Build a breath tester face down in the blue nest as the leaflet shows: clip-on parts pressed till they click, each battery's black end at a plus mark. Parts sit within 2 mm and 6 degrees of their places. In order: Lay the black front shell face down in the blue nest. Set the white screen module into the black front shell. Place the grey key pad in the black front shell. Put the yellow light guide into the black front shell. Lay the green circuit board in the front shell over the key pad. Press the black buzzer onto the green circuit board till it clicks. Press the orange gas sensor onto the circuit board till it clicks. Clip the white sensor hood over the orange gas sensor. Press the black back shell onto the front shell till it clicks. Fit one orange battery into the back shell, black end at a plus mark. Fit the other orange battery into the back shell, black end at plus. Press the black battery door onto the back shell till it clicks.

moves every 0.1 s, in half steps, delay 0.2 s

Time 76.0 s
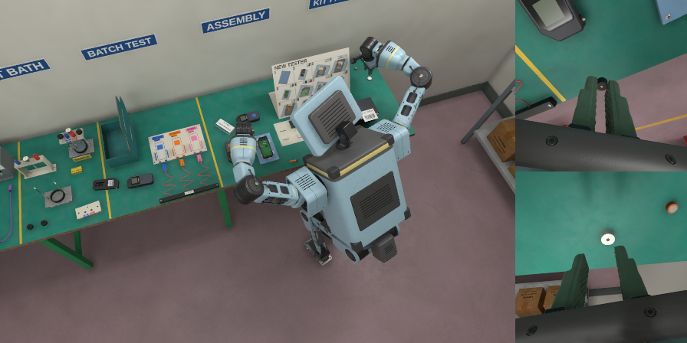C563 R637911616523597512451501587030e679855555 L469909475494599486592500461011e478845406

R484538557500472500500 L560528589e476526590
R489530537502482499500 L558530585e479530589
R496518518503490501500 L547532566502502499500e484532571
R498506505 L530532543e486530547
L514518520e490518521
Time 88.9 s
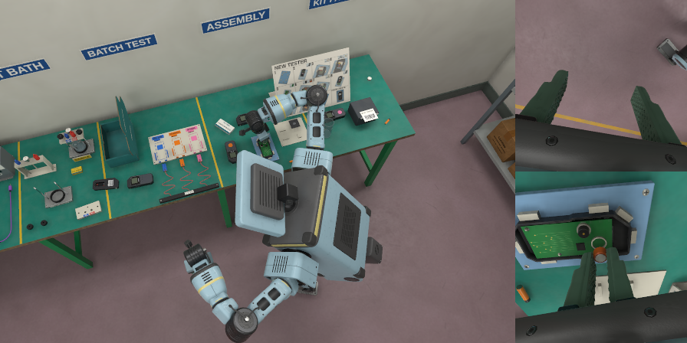C563 R494923510523597512455500589014e553856529 L428914341500600500593500537070e474859280

R500518500
R500516500
hold
hold
hold
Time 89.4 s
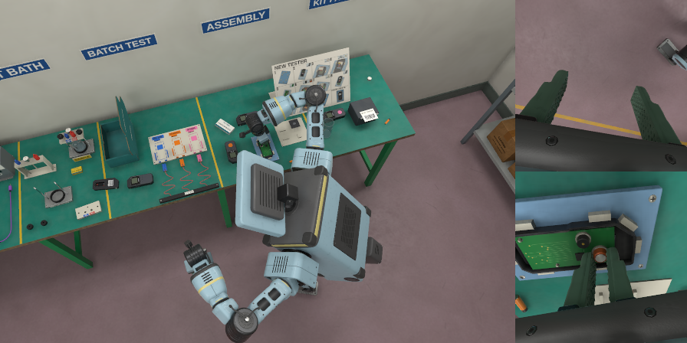C563 R494927510523597512455500589014e552857530 L428914341500600500593500537070e474859280

R501506502
R501500502
hold
R500500500500500500510
R500500500500500500506
R500496500
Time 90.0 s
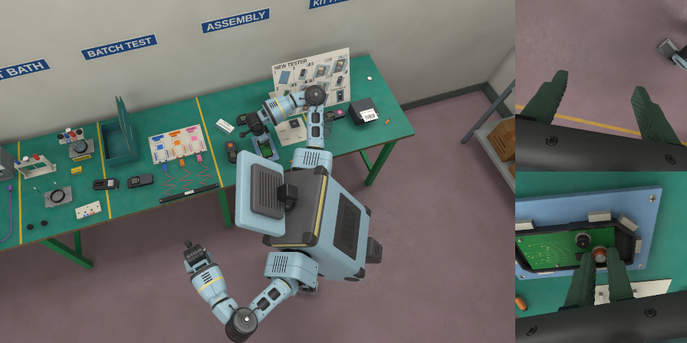C563 R494927510523597511455500589015e552858530 L428914341500600500593500537070e474859280

R503478501
R506456504499500503518
R518434513496498506500
R531420527494498510500
R542416535493498513500
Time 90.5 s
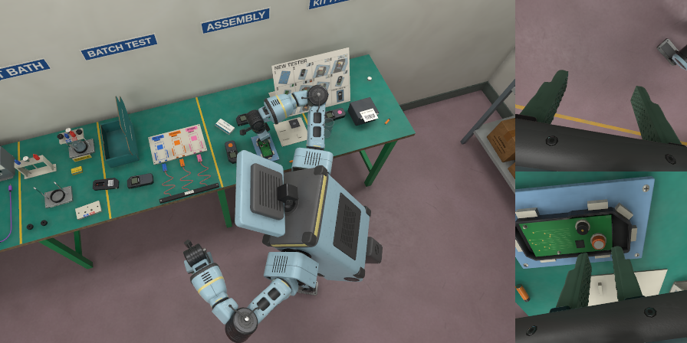C563 R496920511522597511455500589031e555857530 L427914341500600500593500537070e474859280

R548416538492496515500e571546507
R549416540492496515500e572516488
R549418540492496515500e574478465
R546422538493498513500e571460453
R541432533493498513500e557460453
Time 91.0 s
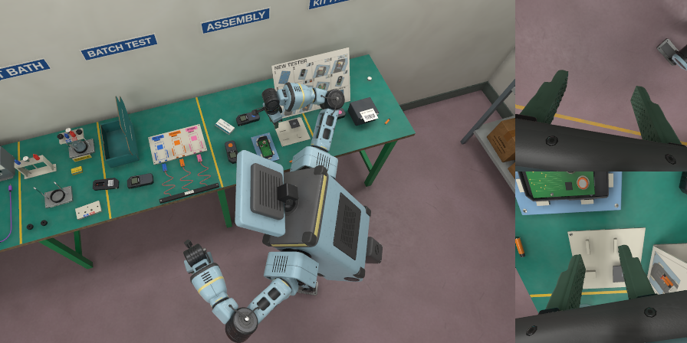C563 R507898520508600504452500588038e574866530 L427914341500600500593500537070e474859280

R527454522496498509500e537470466
R513476513e518480478
R503492505e506490490
R500498500500500500500
hold
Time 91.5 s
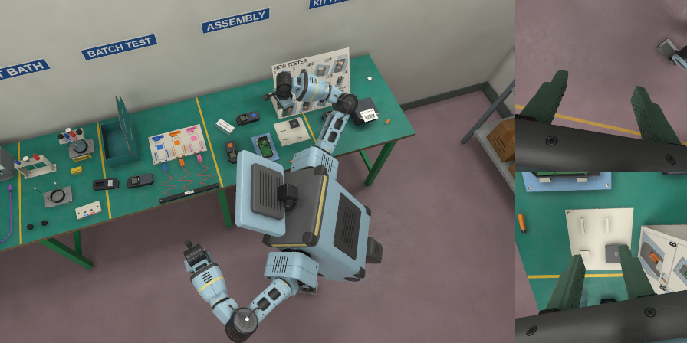C563 R515885527500600500451500587038e586857520 L428914341500600500593500537070e474859280

hold
B500499499
B499496491
B497490477
B495484460
B493478447
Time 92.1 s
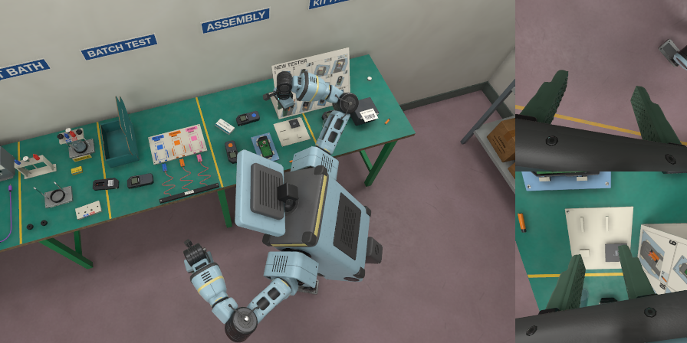C563 R516885527500600500451500587038e588857521 L427914343500600500593500536070e473859281

B492474437
R501500502 B491472433
B491472433
B492474437
B493478446
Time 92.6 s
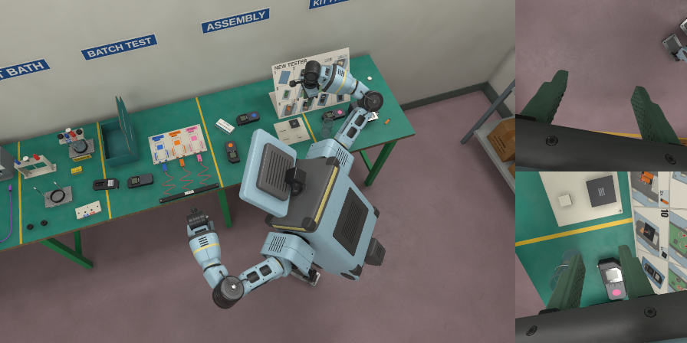C563 R551885544500600500470500595038e620857523 L427914381500600500599500516070e459859312

B495483458
B497490474
B499496488
B500496489
B501490476
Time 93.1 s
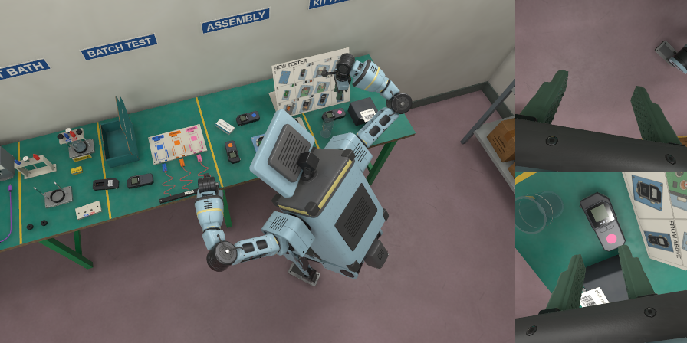C563 R586885554500600500488500599038e649857520 L434914416500600500600500498070e453859341

B502482459
B503476445
B503472436
B502470432
B502471433
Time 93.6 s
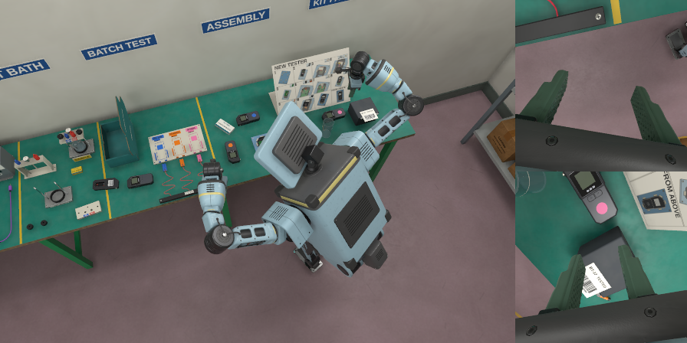C563 R605885557500600500499500600038e665857517 L439914438500600500599500487070e449859362

B502473438
B502477448
B502483461
B501491477
hold
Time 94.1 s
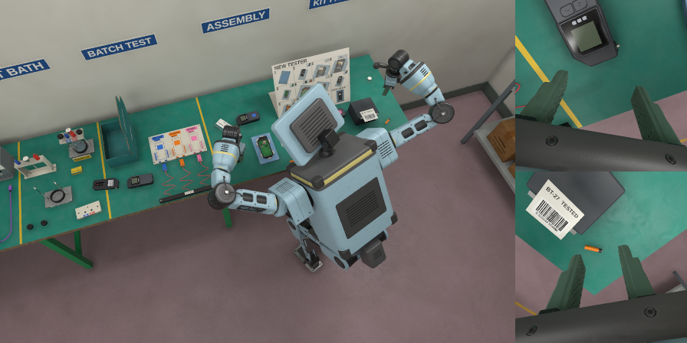C563 R648885559500600500523500597038e696857505 L458914482500600500593500464070e450859406

hold
hold
hold
hold
hold
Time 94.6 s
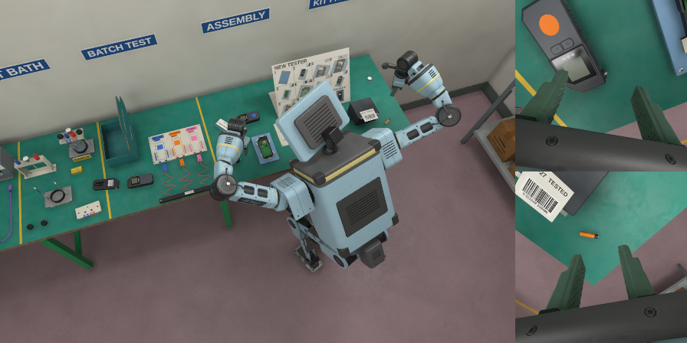C563 R655885558500600500527500596038e701857502 L462914488500600500592500460070e451859413

hold
R498508514e493488499
R496516531e482472500
R490528552e472462512
R488538571500498500500e470474535
